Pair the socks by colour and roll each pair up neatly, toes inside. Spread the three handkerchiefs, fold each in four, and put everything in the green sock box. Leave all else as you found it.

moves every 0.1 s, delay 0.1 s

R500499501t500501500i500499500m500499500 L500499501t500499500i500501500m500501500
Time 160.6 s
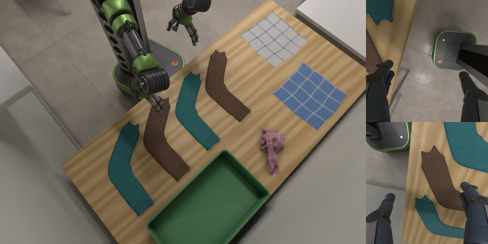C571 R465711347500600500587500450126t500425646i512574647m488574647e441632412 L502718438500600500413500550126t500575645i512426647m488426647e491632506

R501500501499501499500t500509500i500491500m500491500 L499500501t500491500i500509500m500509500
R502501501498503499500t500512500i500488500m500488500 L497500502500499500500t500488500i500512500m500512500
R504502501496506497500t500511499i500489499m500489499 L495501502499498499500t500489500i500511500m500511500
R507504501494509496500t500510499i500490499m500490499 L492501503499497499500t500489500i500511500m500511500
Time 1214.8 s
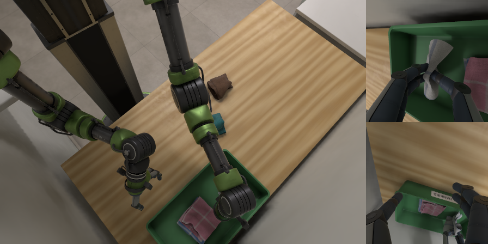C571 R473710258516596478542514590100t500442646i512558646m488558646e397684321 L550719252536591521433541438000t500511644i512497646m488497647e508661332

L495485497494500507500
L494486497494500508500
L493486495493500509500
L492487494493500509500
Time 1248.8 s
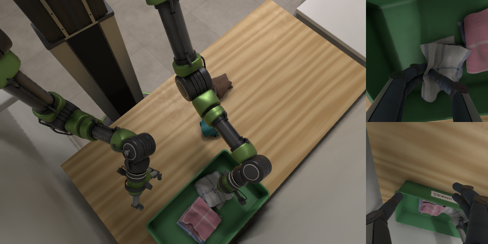C571 R473710258516596478542514590100t500442646i512558646m488558646e397684321 L544729265500600499412500453000t500509645i512494647m488494647e512670346

hold
hold
hold
hold
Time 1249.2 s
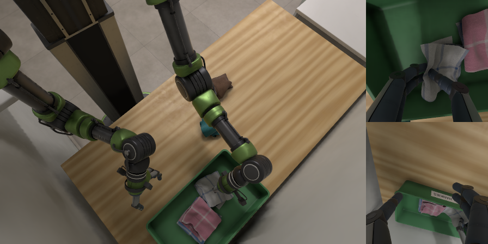C571 R473710258516596478542514590100t500442646i512558646m488558646e397684321 L543727265500600499412500453000t500509645i512494647m488494647e512670346

L499497501499499500500
L497494500499499499500
L496489499
L495486498500499499500
L495484497500498499500
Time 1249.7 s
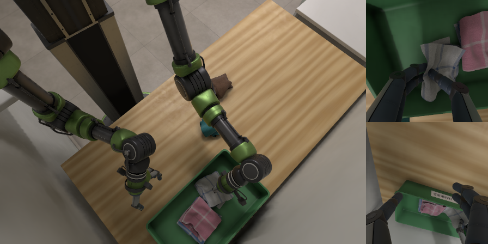C571 R473710258516596478542514590100t500442646i512558646m488558646e397684321 L543725265501600499412500453000t500509645i512494647m488494647e511670347

L494484496
L494483495499498499500
L494483494
L494483494499498498500
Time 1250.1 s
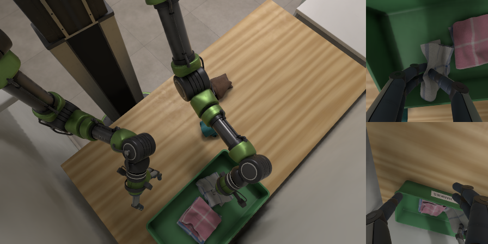C571 R473710258516596478542514590100t500442646i512558646m488558646e397684321 L541719263502600498413501450000t500509645i512494647m488494647e510670346

L495484493
L495484492499497499500
L495484491499496499500
L495483489499495499500
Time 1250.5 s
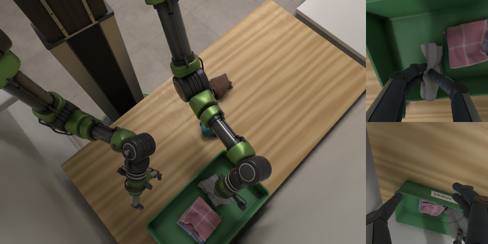C571 R473710258516596478542514590100t500442646i512558646m488558646e397684321 L539714260504600497415502448000t500509645i512494647m488494647e509670345

L496483488499495499500
L497485487499495500500
L498487487499495500500
L498491487499495500500
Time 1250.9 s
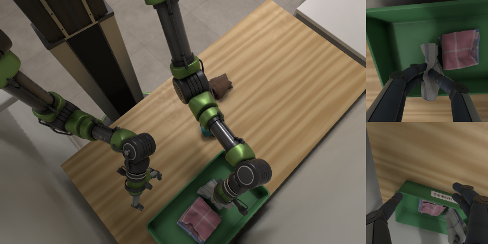C571 R473710258516596478542514590100t500442646i512558646m488558646e397684321 L538709256504600497418502443000t500509645i512494647m488494647e509669343

L499494487499495500500
L501497486499494500500
L504498485499493500500
L506498485499493501500
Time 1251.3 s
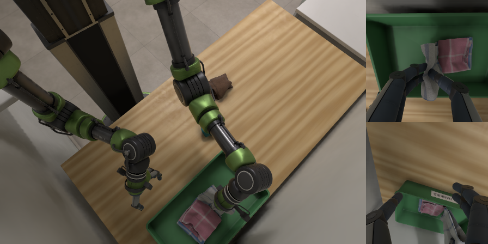C571 R473710258516596478542514590100t500442646i512558646m488558646e397684321 L538708251505600496422501438000t500509645i512494647m488494647e510667340

L507498485499494501500
L506499488499495501500
L505499491500496500500
L503499495500497500500
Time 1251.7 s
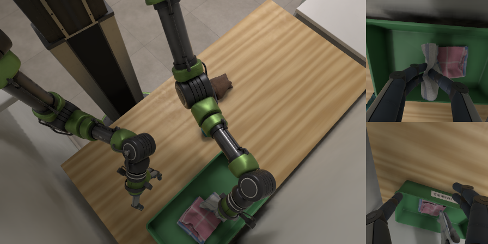C571 R473710258516596478542514590100t500442646i512558646m488558646e397684321 L541707246504600496427500432000t500509645i512494646m488494647e512663336

hold
Lt500475486
hold
hold
hold
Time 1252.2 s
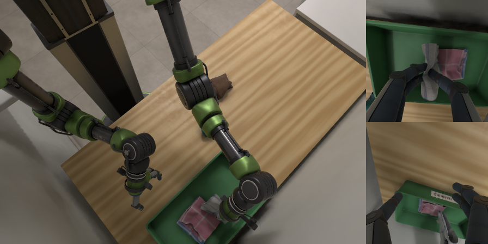C571 R473710258516596478542514590100t500442646i512558646m488558646e397684321 L541707245504600496427500431000t500509645i512495646m488494647e512663335

hold
hold
L499501500
L499503499
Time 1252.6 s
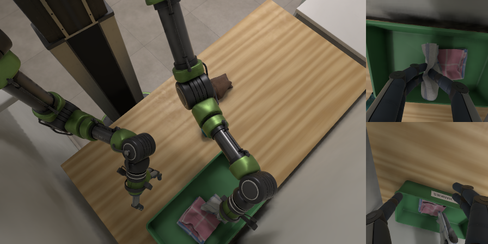C571 R473710258516596478542514590100t500442646i512558646m488558646e397684321 L541707245504600496427500431000t500509645i512495646m488494647e512663335

L499506498
L499507499
L500509500499501500500
L501510502498501501500
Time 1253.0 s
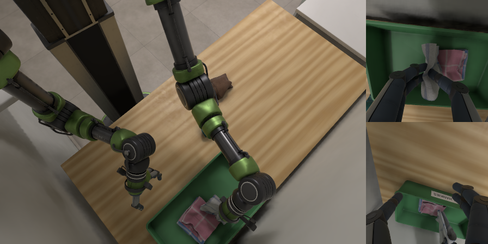C571 R473710258516596478542514590100t500442646i512558646m488558646e397684321 L541710244504600496427500431000t500509645i512495646m488494647e512663335

L503509504498500502500
L504508506497500503500
L506506507
L507505508498500502500
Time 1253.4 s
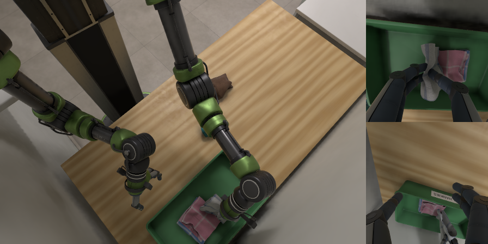C571 R473710258516596478542514590100t500442646i512558646m488558646e397684321 L542713245501600493427497432000t500509645i512495646m488494647e513663336

L508503509498500502500
L508503509498500502500
L508503509498500502500
L507504508
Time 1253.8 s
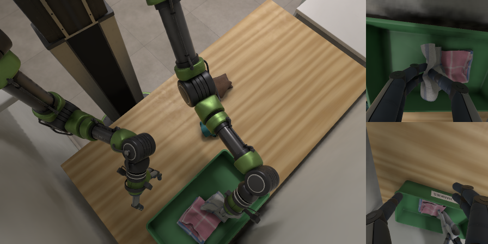C571 R473710258516596478542514590100t500442646i512558646m488558646e397684321 L545715248499600491427493432000t500509645i512495646m488494647e514665339

L507505508499500501500
L507506508499500501500
L507506508498500502500
L507505508
